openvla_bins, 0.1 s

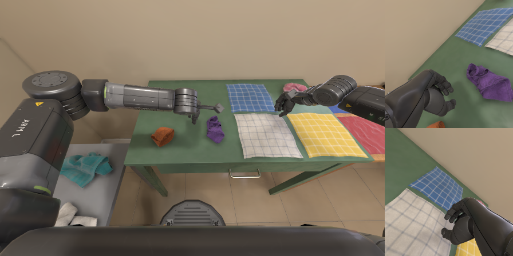R 402 -75 615, 0 60 80, -1 -80 60, 20, tips 15 29 124, 21 64 125, 4 65 125, -13 65 121, -28 67 109. L 12 -39 608, 0 60 80, -17 79 -59, 16, tips 15 -31 124, 21 -62 126, 4 -63 126, -13 -63 121, -27 -65 109. Base. Head 0 52. Camera 1414, 0 -60 -80

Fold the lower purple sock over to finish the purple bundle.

128 128 128 128 128 128 53 128 128 128 128 128 128 128 128 128 128 128 128 128 128 128 134 125 129 128 127 127 91 128 132 128 128 124 128 128 123 128 128 124 128 128 125 128 128 128 128 128 128
